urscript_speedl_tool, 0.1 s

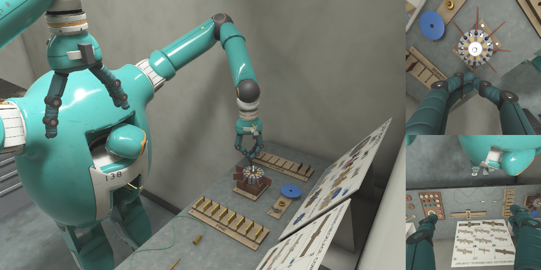R -217 224 493, 1 100 0, 61 -1 79, 126, tips 0 -75 146, 12 74 147, -12 74 147. L 151 552 854, 7 100 2, -99 8 -11, 0, tips 0 6 144, 12 -6 146, -12 -7 145. Base. Camera 660, -1 48 87, 100 2 0

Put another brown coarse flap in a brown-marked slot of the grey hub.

speedl(in_tool([0.000, 0.000, 0.000, 0.00, 0.00, 0.00]), a=5) # right
rq_move(0) # right
set_thumb([0.000, 0.000, 0.000]) # right
set_index([0.000, 0.000, 0.000]) # right
set_middle([0.000, 0.000, 0.000]) # right
speedl(in_tool([0.000, -0.003, 0.016, -0.13, 0.00, 0.00]), a=5) # left
rq_move(255) # left
set_thumb([0.000, 0.000, 0.000]) # left
set_index([0.000, 0.000, 0.000]) # left
set_middle([0.000, 0.000, 0.000]) # left
set_base([0.000, 0.000, 0.00])
